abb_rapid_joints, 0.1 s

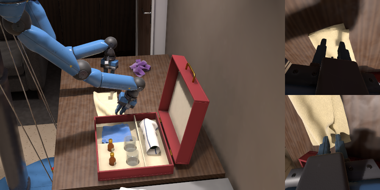R joints -12 36 35 18 -95 -77, 505 -56 35, -44 21 -87, 89 -1 -45, 17. L joints 1 9 94 5 -109 63, 471 205 100, -9 -9 -99, 89 -46 -4, 30. Torso joints 771. Base. Camera 359 -1693 1172, 14 84 -53, 99 -16 1
T_ROB_R: MoveAbsJ [-12.1,36.5,35.2,17.6,-95.2,-76.6], vmax, fine, tool0;
T_ROB_R: g_MoveTo 16.8;
T_ROB_L: MoveAbsJ [1.3,9.1,94.5,5.2,-108.9,63.2], vmax, fine, tool0;
T_ROB_L: g_MoveTo 30.0;
Set_torso [771.0];
Set_base [0.0,0.0,0.0];

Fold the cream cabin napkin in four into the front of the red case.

T_ROB_R: MoveAbsJ [-12.0,36.4,36.0,17.3,-95.6,-76.4], vmax, fine, tool0;
Set_base [-0.1,0.0,0.0];
